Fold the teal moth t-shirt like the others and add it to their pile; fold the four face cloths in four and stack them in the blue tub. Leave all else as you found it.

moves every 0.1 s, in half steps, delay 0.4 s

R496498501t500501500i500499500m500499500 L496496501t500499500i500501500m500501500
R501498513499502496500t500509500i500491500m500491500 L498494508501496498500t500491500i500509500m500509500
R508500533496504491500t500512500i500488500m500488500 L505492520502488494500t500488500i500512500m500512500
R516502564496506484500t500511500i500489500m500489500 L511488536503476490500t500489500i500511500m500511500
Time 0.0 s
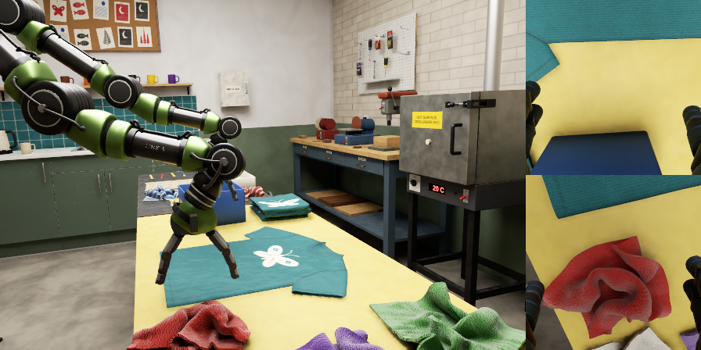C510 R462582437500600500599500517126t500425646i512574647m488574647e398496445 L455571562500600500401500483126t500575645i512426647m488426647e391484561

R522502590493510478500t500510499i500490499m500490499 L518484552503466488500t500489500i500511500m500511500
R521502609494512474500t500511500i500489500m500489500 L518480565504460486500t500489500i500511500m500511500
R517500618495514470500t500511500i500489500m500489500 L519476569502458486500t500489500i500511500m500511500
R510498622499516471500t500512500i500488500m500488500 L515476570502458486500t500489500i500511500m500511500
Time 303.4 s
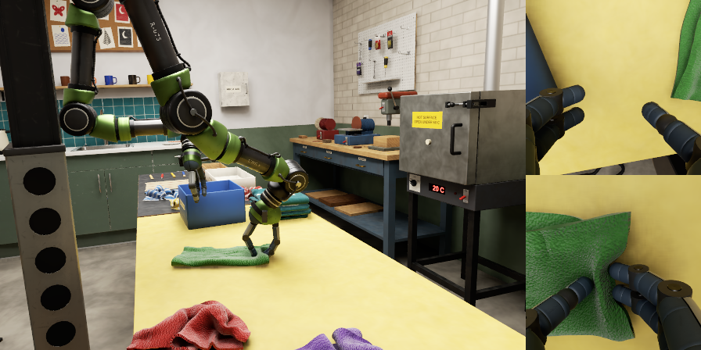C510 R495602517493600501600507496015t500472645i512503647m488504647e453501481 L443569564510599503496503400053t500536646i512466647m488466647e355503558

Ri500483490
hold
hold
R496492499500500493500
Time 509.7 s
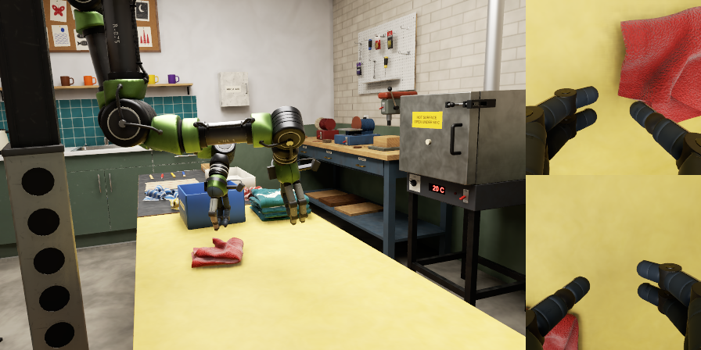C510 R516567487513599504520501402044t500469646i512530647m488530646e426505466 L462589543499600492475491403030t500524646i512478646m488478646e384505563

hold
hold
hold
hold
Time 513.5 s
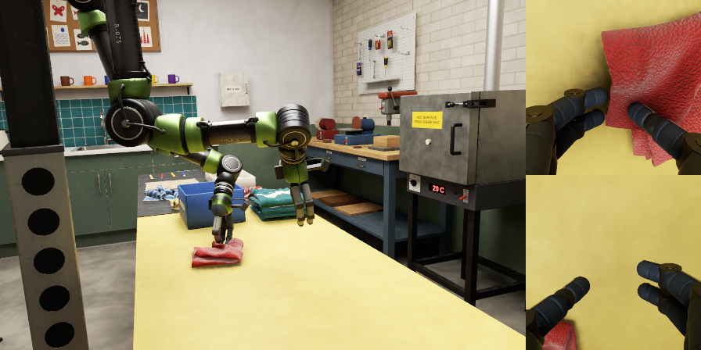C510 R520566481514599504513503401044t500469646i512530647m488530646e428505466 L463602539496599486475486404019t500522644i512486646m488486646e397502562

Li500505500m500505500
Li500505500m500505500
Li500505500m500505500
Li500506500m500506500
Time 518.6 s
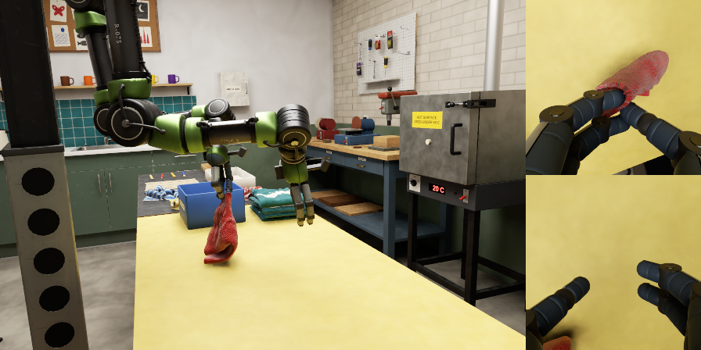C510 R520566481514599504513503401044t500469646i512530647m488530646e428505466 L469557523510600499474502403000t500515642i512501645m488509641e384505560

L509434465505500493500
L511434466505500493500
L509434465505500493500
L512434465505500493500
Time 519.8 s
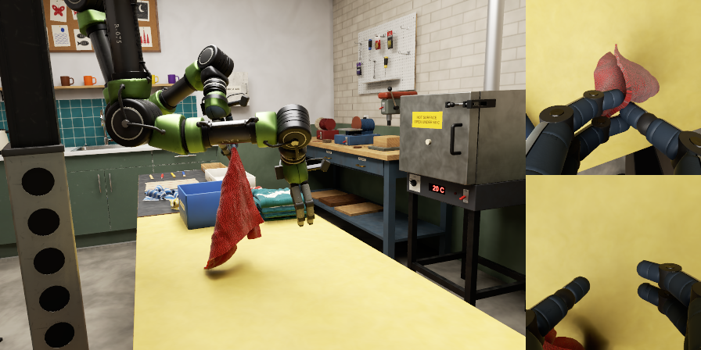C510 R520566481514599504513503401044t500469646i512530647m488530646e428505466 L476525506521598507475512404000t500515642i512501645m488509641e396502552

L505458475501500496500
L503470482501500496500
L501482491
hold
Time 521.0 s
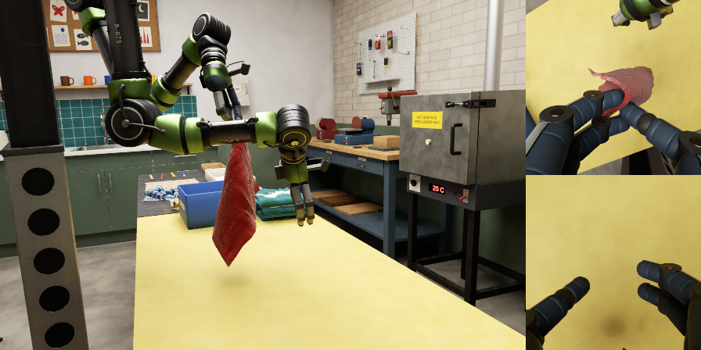C510 R520566481514599504513503401044t500469646i512530647m488530646e428505466 L480509495528596509476515404000t500514642i512501645m488509641e405498544

hold
hold
hold
hold
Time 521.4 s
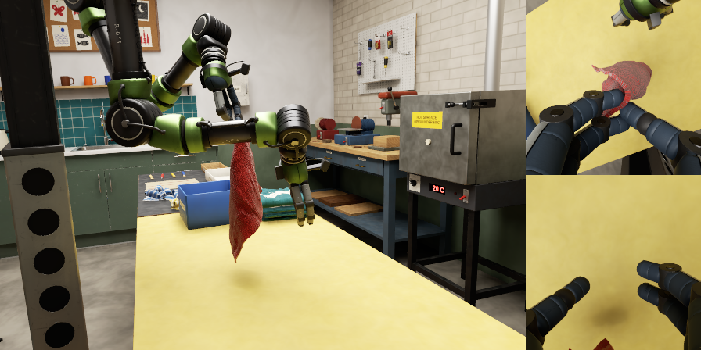C510 R520566481514599504513503401044t500469646i512530647m488530646e428505466 L480509495528596509476515404000t500514642i512501645m488509641e405498544

hold
hold
hold
hold
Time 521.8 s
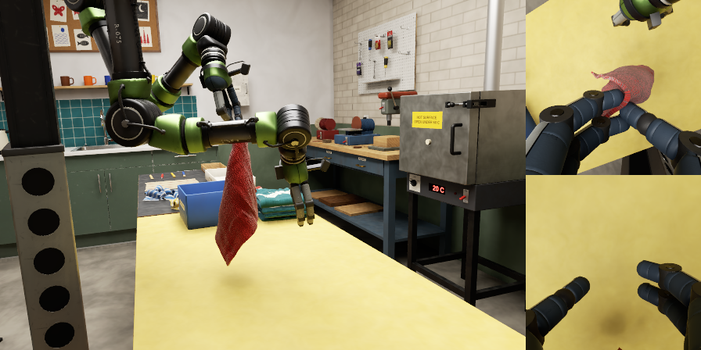C510 R520566481514599504513503401044t500469646i512530647m488530646e428505466 L480509495528596508476515404000t500514642i512501645m488509641e405498544

hold
hold
hold
hold
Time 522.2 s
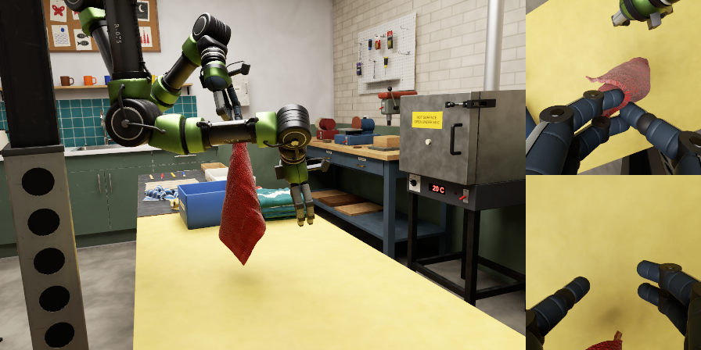C510 R520566481514599504513503401044t500469646i512530647m488530646e428505466 L480509495528596509476515404000t500514642i512501645m488509641e405498544

hold
hold
hold
hold
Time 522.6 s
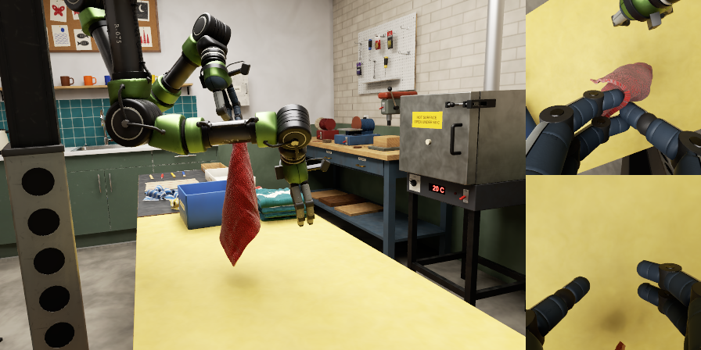C510 R520566481514599504513503401044t500469646i512530647m488530646e428505466 L480509495528596509476515404000t500514642i512501645m488509641e405498544

hold
hold
hold
hold
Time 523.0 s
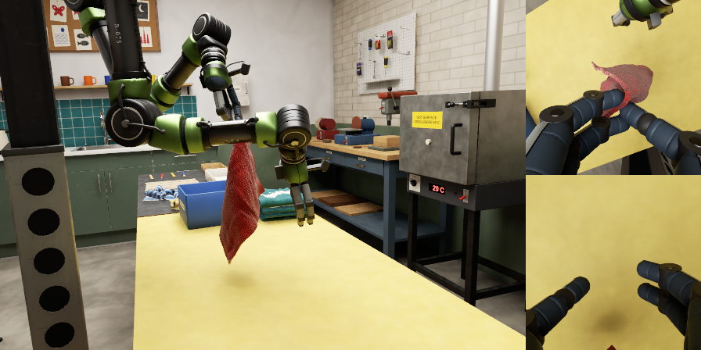C510 R520566481514599504513503401044t500469646i512530647m488530646e428505466 L480509495528596508476515404000t500514642i512501645m488509641e405498544

hold
hold
hold
hold
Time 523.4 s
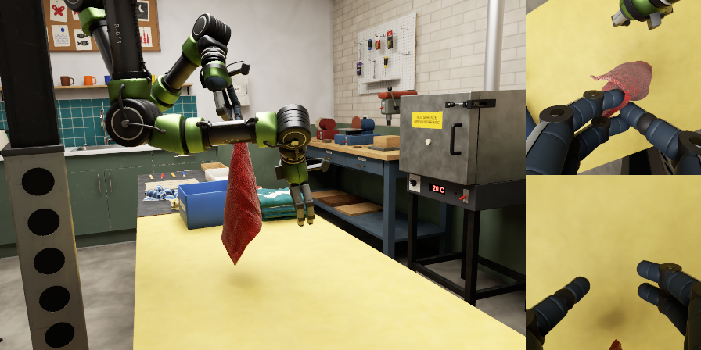C510 R520566481514599504513503401044t500469646i512530647m488530646e428505466 L480509495528596509476515404000t500514642i512501645m488509641e405498544

hold
hold
hold
hold
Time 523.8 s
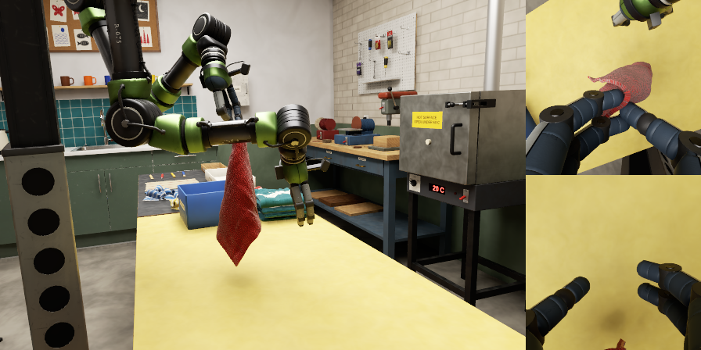C510 R520566481514599504513503401044t500469646i512530647m488530646e428505466 L480509495528596509476515404000t500514642i512501645m488509641e405498544

hold
hold
hold
hold
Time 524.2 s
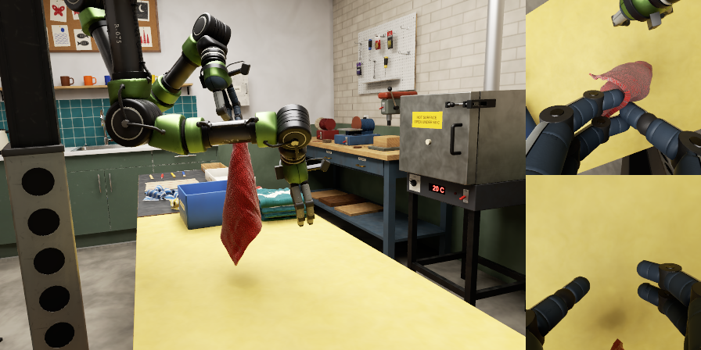C510 R520566481514599504513503401044t500469646i512530647m488530646e428505466 L480509495528596509476515404000t500514642i512501645m488509641e405498544

hold
hold
hold
hold
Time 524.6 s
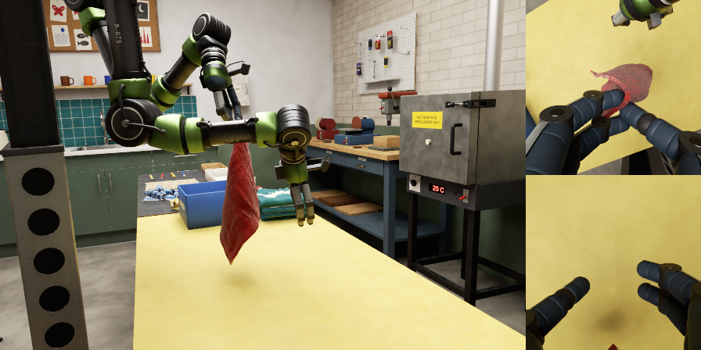C510 R520566481514599504513503401044t500469646i512530647m488530646e428505466 L480509495528596509476515404000t500514642i512501645m488509641e405498544

hold
hold
hold
hold
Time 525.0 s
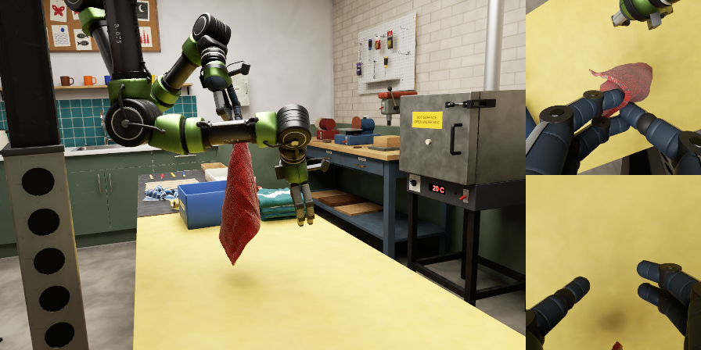C510 R520566481514599504513503401044t500469646i512530647m488530646e428505466 L480509495528596509476515404000t500514642i512501645m488509641e405498544

hold
hold
hold
hold
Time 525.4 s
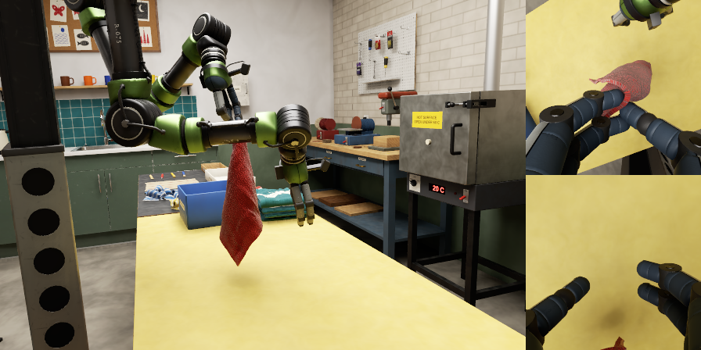C510 R520566481514599504513503401044t500469646i512530647m488530646e428505466 L480509495528596509476515404000t500514642i512501645m488509641e405498544

hold
hold
hold
hold
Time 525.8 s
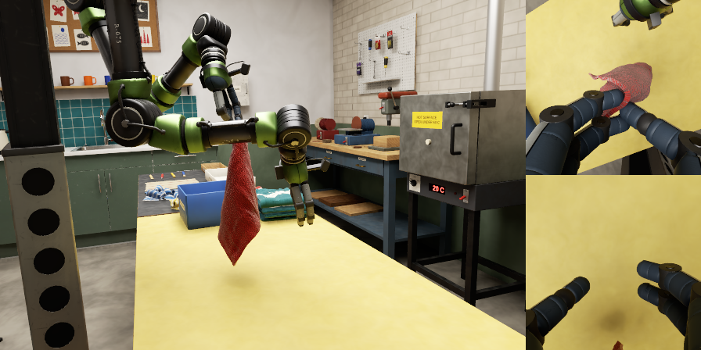C510 R520566481514599504513503401044t500469646i512530647m488530646e428505466 L480509495528596509476515404000t500514642i512501645m488509641e405498544

hold
hold
hold
hold
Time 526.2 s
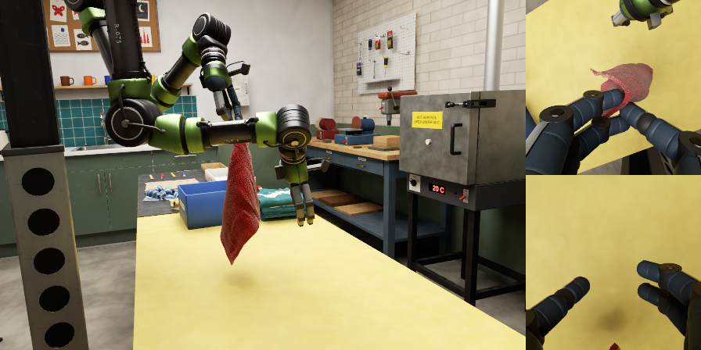C510 R520566481514599504513503401044t500469646i512530647m488530646e428505466 L480509495528596509476515404000t500514642i512501645m488509641e405498544

hold
hold
hold
hold
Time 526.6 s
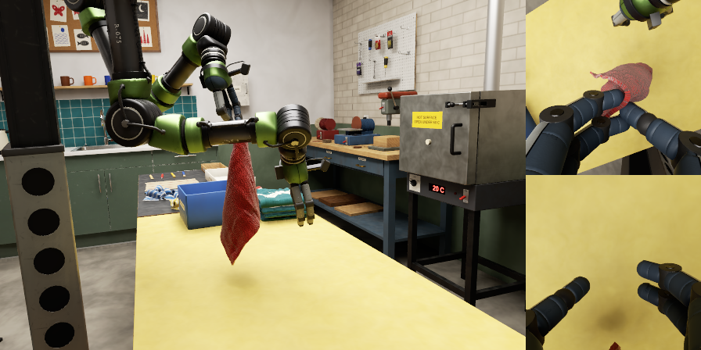C510 R520566481514599504513503401044t500469646i512530647m488530646e428505466 L480509495528596509476515404000t500514642i512501645m488509641e405498544

hold
hold
hold
hold
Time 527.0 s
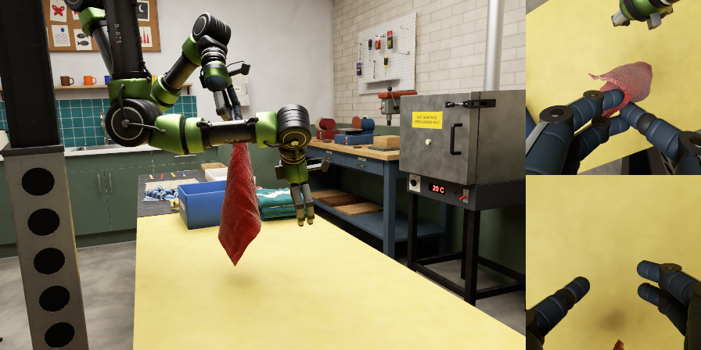C510 R520566481514599504513503401044t500469646i512530647m488530646e428505466 L480509495528596509476515404000t500514642i512501645m488509641e405498544

hold
hold
hold
hold
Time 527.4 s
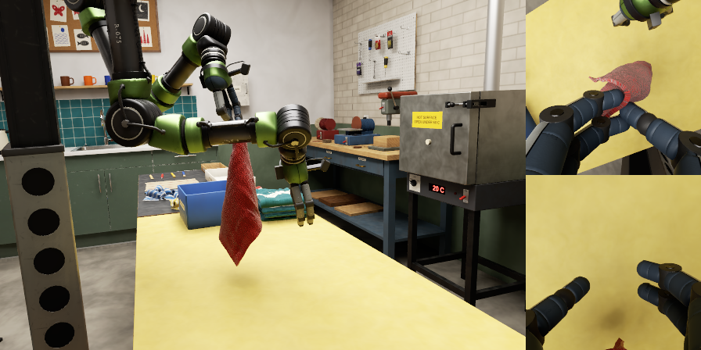C510 R520566481514599504513503401044t500469646i512530647m488530646e428505466 L480509495528596509476515404000t500514642i512501645m488509641e405498544

hold
hold
hold
hold
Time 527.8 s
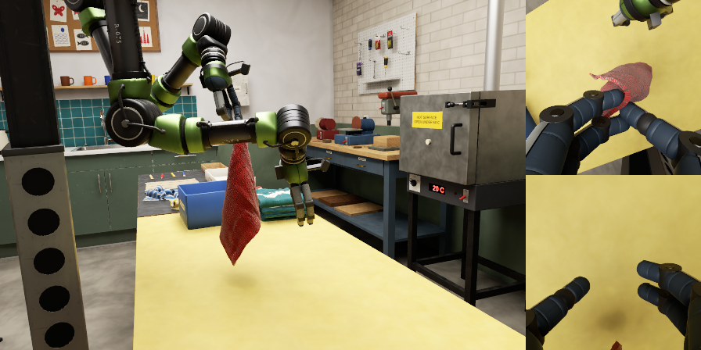C510 R520566481514599504513503401044t500469646i512530647m488530646e428505466 L480509495528596509476515404000t500514642i512501645m488509641e405498544

L495510504502504501500
L494524508502510504500
L495542514504520505500
L495552518504524508500
L492560522504528508500
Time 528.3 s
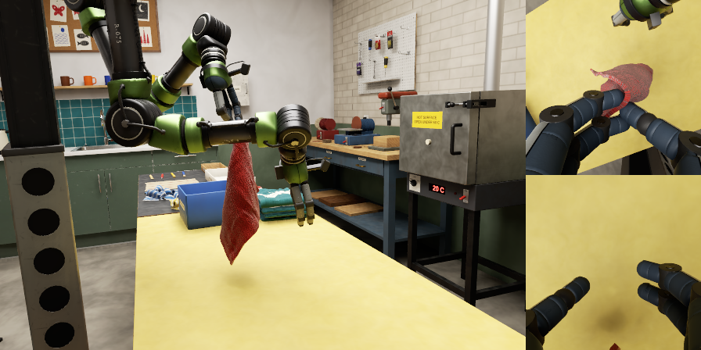C510 R520566481514599504513503401044t500469646i512530647m488530646e428505466 L480509495528596509476515404000t500514642i512501645m488509641e405498544

L491562523504528508500
L487560525504522508500
L484558530503516507500
L479556534501510506500
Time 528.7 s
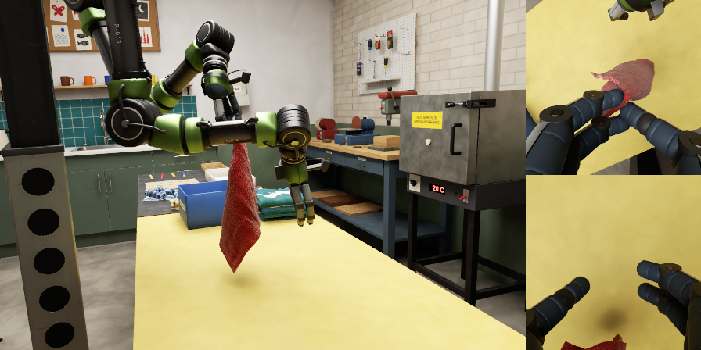C510 R520566481514599504513503401044t500469646i512530647m488530646e428505466 L480515497526596508467517407000t500514642i512501645m488509641e404499545

L478554536501508506500
L477552537499506504500
L477552537499506504500
L477550537499506504500
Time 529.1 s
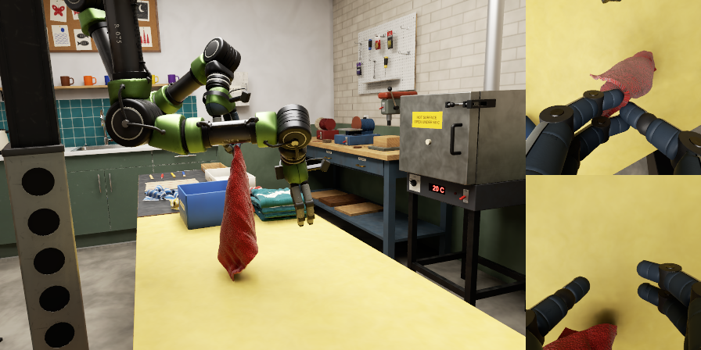C510 R520566481514599504513503401044t500469646i512530647m488530646e428505466 L478527502522597507453517413000t500514642i512501645m488509641e400500549

L477550537499506504500
L476550539501504506500
L474550541501502506500
L473548539501500506500
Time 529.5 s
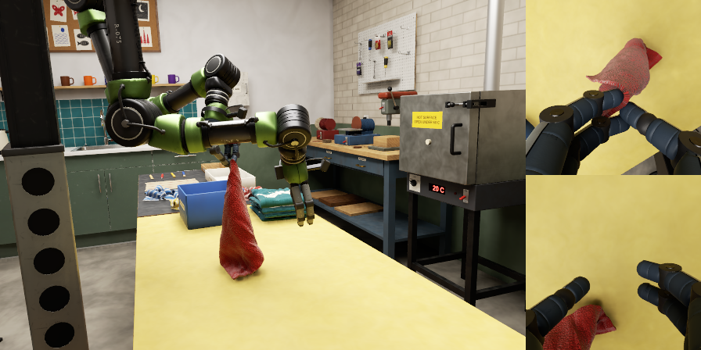C510 R520566481514599504513503401044t500469646i512530647m488530646e428505466 L475535507520598506450515415000t500514642i512501645m488509641e396502552

L473548539501498506500
L472546541501498506500
L472546541
L470546543502498504500
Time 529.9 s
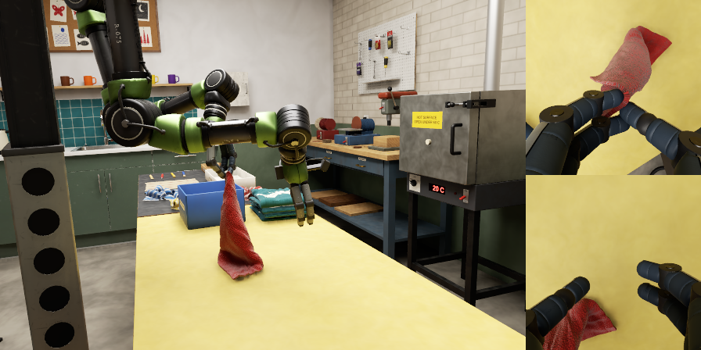C510 R520566481514599504513503401044t500469646i512530647m488530646e428505466 L471544514517598506447514416000t500514642i512501645m488509641e392503555

L472546541502498504500
L472546541502496504500
L472546541502496504500
L470546543501498506500
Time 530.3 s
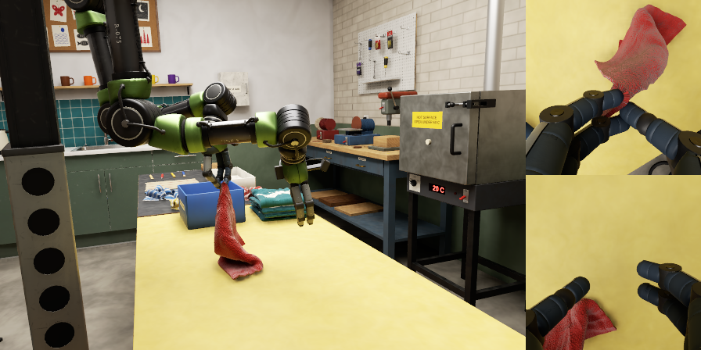C510 R520566481514599504513503401044t500469646i512530647m488530646e428505466 L467552520513599506448512416000t500514642i512501645m488509641e387504558

L470546543501498506500
L472544544502498504500
L470544543502496504500
L470544543
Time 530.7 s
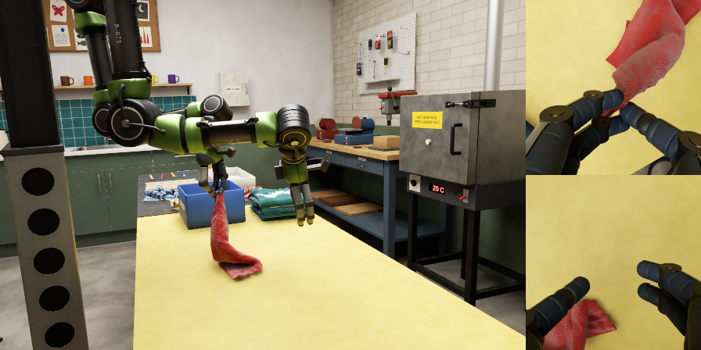C510 R520566481514599504513503401044t500469646i512530647m488530646e428505466 L462560527511599507449512415000t500514642i512501645m488509641e382505560

L470544543502496501500
L469544544502494501500
L470542543502494501500
L469542544502494504500
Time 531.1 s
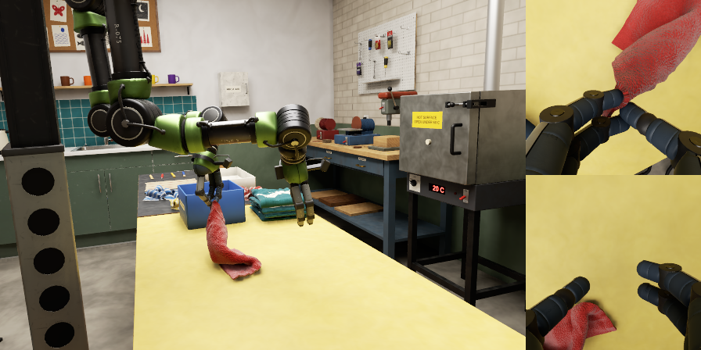C510 R520566481514599504513503401044t500469646i512530647m488530646e428505466 L458568535508599508450511414000t500514642i512501645m488509641e377505561

L470542543
L473540539502496501500
L474534533502496501500
L479528527
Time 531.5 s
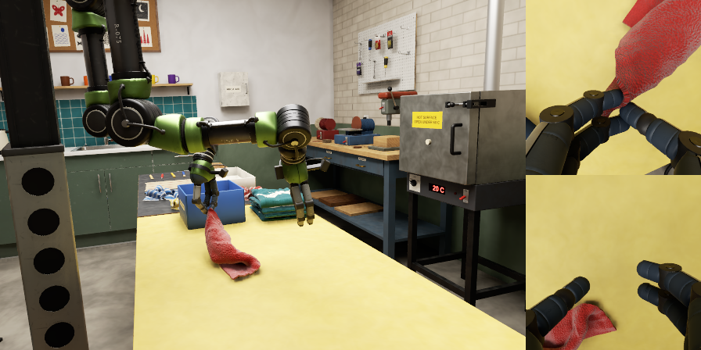C510 R520566481514599504513503401044t500469646i512530647m488530646e428505466 L453575542506599509452511413000t500514642i512501645m488509641e373505562

L484520520502498501500
hold
L495504507
hold
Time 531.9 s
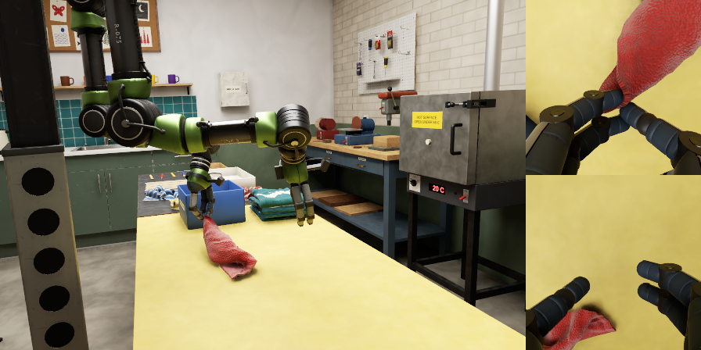C510 R520566481514599504513503401044t500469646i512530647m488530646e428505466 L448583550504599510455511412000t500514642i512501645m488509641e369505562

hold
hold
hold
R490500510 L492498497498496499500
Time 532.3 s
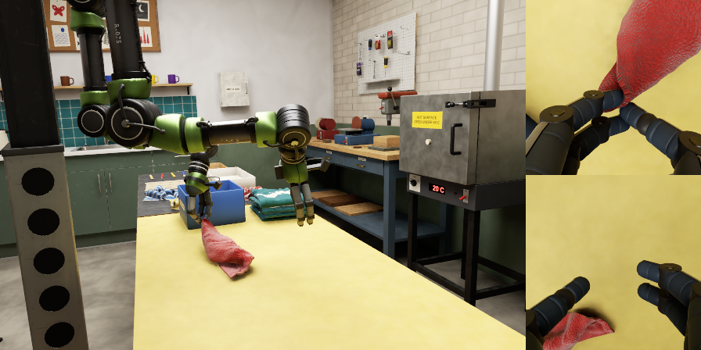C510 R520566481514599504513503401044t500469646i512530647m488530646e428505466 L447585552504599511455511411000t500514642i512501645m488509641e369505562

R480502522499500502500 L487498494498494499500
R468504539498500503500 L481498489497488498500
R460504550 L477496487497486498500
R454506556498500503500 L474496485497484498500
R453506557499500504500 L474496485497484498500
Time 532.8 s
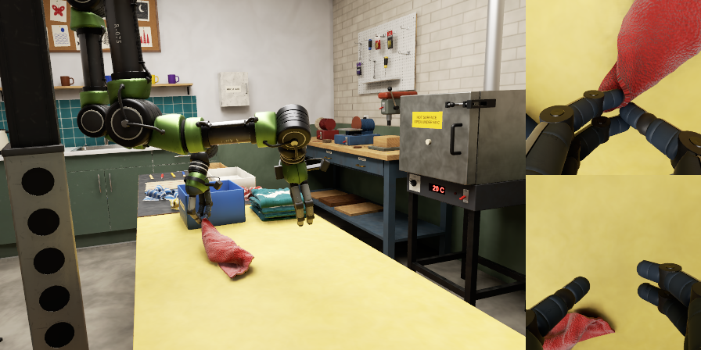C510 R519566482513599504512503401044t500469646i512530647m488530646e427505467 L446585551504599510457511411000t500514642i512501645m488509641e368505562

R453506557 L471496485497484498500
R453506557501500503500 L474496485494482498500
R453508557499500504500 L473496483494482498500
R451510556 L474496485495484497500
